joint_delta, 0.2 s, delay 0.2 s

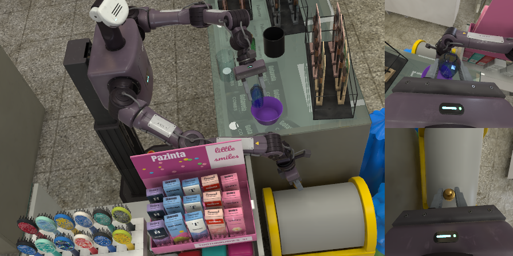R joints 70 35 -73 40 -59 -26 -107, 693 -406 841, 32 -21 -92, 15 -95 26, 28. L joints 87 -1 -55 64 -71 -5 -107, 566 -218 1189, 18 -75 -64, -97 -24 1, 44. Torso joints 741. Camera 547 -1291 2503, -13 58 -80, 99 -1 -17

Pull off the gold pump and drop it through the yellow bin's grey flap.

R453495498498562501527472 L499501500501500500500490
